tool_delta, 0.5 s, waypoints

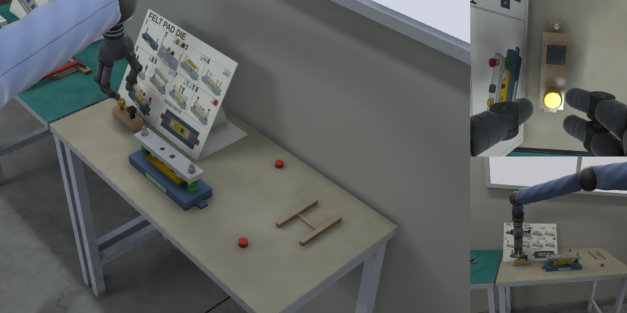R -336 1109 1697, 1 100 0, -75 1 -66, 31, tips 0 -27 177, 15 26 178, -15 27 178. Base. Camera 1221, 0 63 78, 100 0 0

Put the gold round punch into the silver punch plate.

R499502533500500500496t500501500i500497499m500497499 B500500500
